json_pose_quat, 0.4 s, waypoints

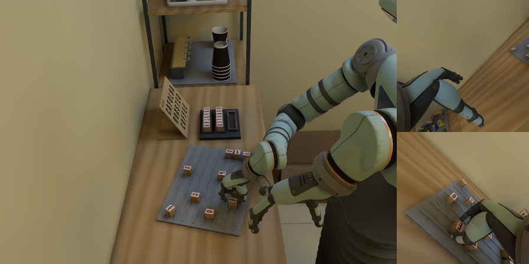R 464 -42 37, 0 1 -100, 97 -25 0, 19, tips 13 17 104, 13 61 105, 5 37 62. L 392 325 391, 0 0 -100, -100 0 0, 81, tips 13 10 103, 18 -89 104, 3 -89 105. Base. Camera 491 738 903, 6 -78 -62, -100 -3 -6
{"right": {"position": [0.464, -0.042, 0.037], "rotation": [0.005, -0.791, -0.612, -0.002], "gripper": 0.019, "thumb": [0.013, 0.017, 0.104], "index": [0.013, 0.061, 0.105], "middle": [0.005, 0.037, 0.062]}, "left": {"position": [0.392, 0.325, 0.391], "rotation": [0.001, 0.707, -0.707, 0.000], "gripper": 0.081, "thumb": [0.013, 0.010, 0.103], "index": [0.018, -0.089, 0.104], "middle": [0.003, -0.089, 0.105]}, "base": [0.000, 0.000, 0.000]}

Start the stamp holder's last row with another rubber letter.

{"right": {"position": [0.463, -0.042, 0.034], "gripper": 0.013, "thumb": [0.013, 0.021, 0.104], "index": [0.013, 0.056, 0.105]}}
